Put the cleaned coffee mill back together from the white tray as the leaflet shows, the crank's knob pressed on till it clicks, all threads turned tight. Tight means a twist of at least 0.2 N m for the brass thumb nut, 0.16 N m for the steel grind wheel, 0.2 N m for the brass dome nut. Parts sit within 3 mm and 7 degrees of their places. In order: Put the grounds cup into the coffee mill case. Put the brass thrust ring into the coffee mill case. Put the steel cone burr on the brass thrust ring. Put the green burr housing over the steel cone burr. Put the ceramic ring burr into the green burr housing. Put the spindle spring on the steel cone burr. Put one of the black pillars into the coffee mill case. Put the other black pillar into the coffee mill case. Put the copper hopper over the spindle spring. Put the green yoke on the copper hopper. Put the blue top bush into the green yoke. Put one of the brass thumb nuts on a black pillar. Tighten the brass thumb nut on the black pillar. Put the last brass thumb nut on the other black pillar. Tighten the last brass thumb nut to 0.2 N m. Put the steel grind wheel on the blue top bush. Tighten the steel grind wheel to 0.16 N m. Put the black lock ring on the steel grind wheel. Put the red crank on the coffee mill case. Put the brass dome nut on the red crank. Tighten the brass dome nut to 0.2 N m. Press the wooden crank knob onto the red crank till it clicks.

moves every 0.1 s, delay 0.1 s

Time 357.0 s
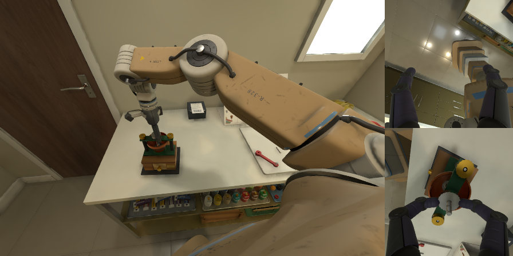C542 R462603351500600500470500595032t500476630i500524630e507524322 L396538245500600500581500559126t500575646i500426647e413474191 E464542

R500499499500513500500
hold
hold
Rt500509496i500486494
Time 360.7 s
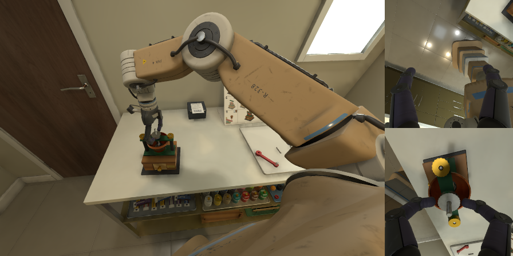C542 R462603351501600500512500599044t500469630i500530631e510516321 L396538245500600500581500559126t500575646i500426647e413474190 E464542

hold
hold
Rt500503500i500495500
hold
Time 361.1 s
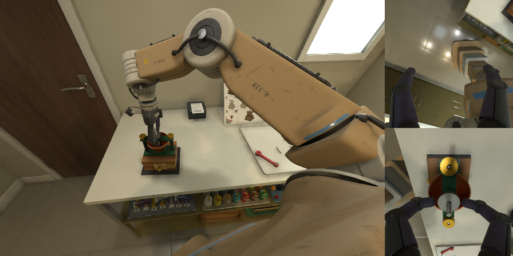C542 R462603351500600500501500600044t500469630i500530631e510515321 L396538245500600500581500559126t500575646i500426647e413474190 E464542

Rt500507500i500495500
Ri500495500
Ri500499500
Rt500500499i500496498
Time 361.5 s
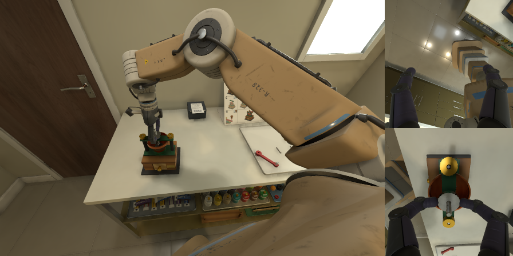C542 R462603351500600500501500600034t500474630i500525631e510515321 L396538245500600500581500559126t500575646i500426647e413474190 E464542

Rt500504497i500489495
Rt500509495i500482491
R501499499500502500500t500510495i500482491
R501498498500515500500t500508497i500487495
R501498498500530500500t500505499i500492498
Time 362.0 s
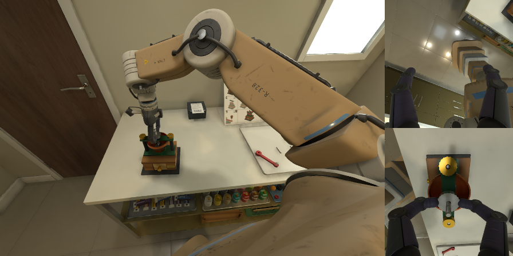C542 R462603351500600500504500600032t500475629i500523630e510515321 L396538245500600500581500559126t500575646i500426647e413474190 E464542

R501498498500544500500i500491497
R501498499500554500500t500506498i500489496
R501499499500559500500t500505498i500490496
R501499498500558500500t500506497i500488495
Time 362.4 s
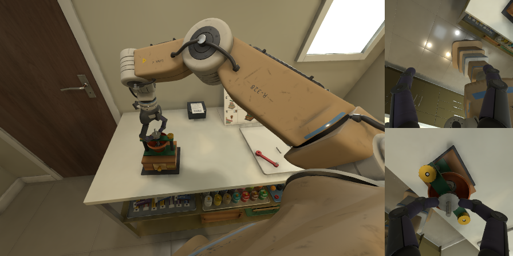C542 R462603351500600500565500576031t500475630i500523630e510519322 L396538245500600500581500559126t500575646i500426647e413474190 E464542

R501499498500560500500t500507497i500487494
R501499498500560500500t500508496i500485493
R501499498500560500500t500509496i500483492e494508497
R501499498500558499500t500510496i500481491e496501497
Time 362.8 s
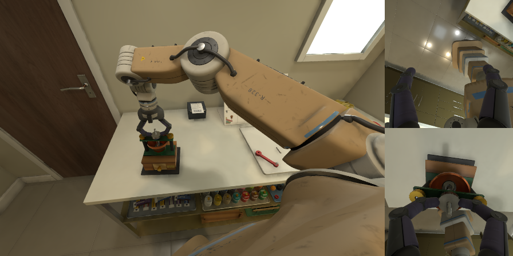C542 R462603351500600500600500500031t500476629i500524630e508523322 L396538245500600500581500559126t500575646i500426647e412474190 E464542

R501499498500558499500e497499497
R501499498500559500500
R501499498500559500500e497503498
R500499498500558500500e496500496
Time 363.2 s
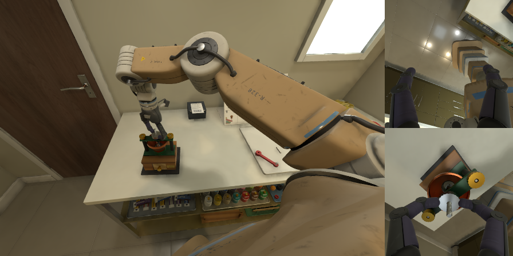C542 R462603352500600500567500425031t500477629i500524630e508523322 L396538245500600500581500559126t500575646i500426647e412474191 E464542

R500499498500558499500
R500499498500559500500e497503498
R500499498500559500500e499500499
R500499499500559500500e499499499
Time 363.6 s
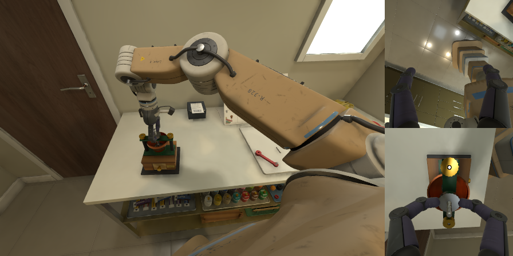C542 R462603351500600500489500401030t500477629i500524631e508524322 L396538245500600500581500559126t500575646i500426647e412474191 E464542

R500499499500559500500e497502498
R500499499500560500500e497502498
R500499499500560500500e497503498
R500499500500560500500e498502499
